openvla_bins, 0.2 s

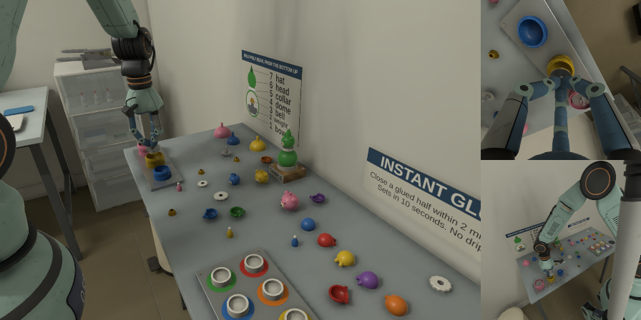R -243 -52 868, 4 88 47, -79 -26 56, 1, tips 0 -9 146, 7 4 146, -7 4 146. Base. Camera 1239, -4 -88 -47

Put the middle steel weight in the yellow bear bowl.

128 137 133 128 128 128 0 128 128 128 128 128 128 128 128 128 128 128 128
